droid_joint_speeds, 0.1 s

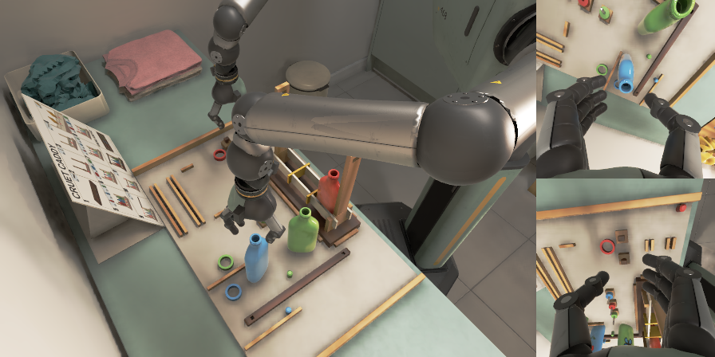R joints 96 10 -123 67 -61 17 -60, 629 -96 153, 1 1 -100, -86 -50 -1, 49, tips 0 -34 145, 23 32 147, 0 33 146, -23 33 146. L joints 110 41 -126 90 -68 14 101, 577 311 228, 0 1 -100, -81 58 0, 55, tips 0 37 144, 23 -36 146, 0 -35 146, -23 -35 146. Torso joints 844. Base. Camera 569 718 949, -3 -60 -80, -100 7 -1

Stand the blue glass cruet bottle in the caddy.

[0.00, 0.00, 0.00, 0.00, 0.00, 0.00, 0.00, 0.61, 0.000, 0.000, 0.000, 0.000, 0.000, 0.000, 0.000, 0.000, 0.000, 0.000, 0.000, 0.000, -0.19, 0.00, 0.00, -0.03, 0.13, -0.13, 0.01, 0.67, 0.000, -0.092, -0.020, 0.000, 0.053, -0.010, 0.000, 0.053, -0.010, 0.000, 0.053, -0.010, 0.000, 0.000, 0.000, 0.00]
